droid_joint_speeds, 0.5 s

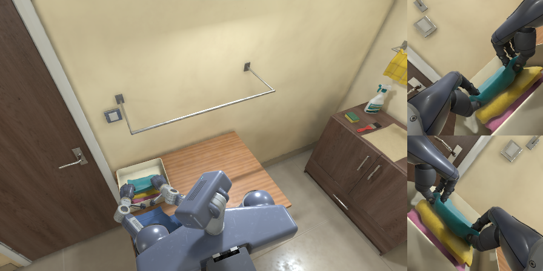R joints -36 32 -12 60 -43 -36 52, 599 162 868, 51 14 -85, 80 28 52, 2, tips 21 35 124, 22 54 127, 8 50 126, -13 47 122, -28 49 109. L joints 10 14 18 84 50 -50 -62, 595 293 868, 52 -10 -85, -82 23 -53, 4, tips 12 -34 124, 22 -50 126, 8 -54 128, -12 -47 122, -27 -87 110. Torso joints 604. Base. Camera -284 152 2159, 65 -23 -72, -34 -94 0

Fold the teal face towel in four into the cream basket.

[0.00, -0.01, 0.00, 0.07, 0.05, -0.05, -0.07, 0.54, -0.014, -0.108, 0.033, 0.004, 0.095, 0.018, -0.003, 0.073, 0.011, 0.001, 0.047, 0.002, 0.001, 0.053, 0.000, 0.00, 0.00, 0.00, 0.07, -0.04, -0.05, 0.07, 0.54, -0.008, 0.111, 0.037, 0.005, -0.101, 0.020, -0.003, -0.077, 0.011, -0.001, -0.043, 0.001, 0.000, 0.021, 0.001, 0.000, 0.000, 0.000, 0.000]
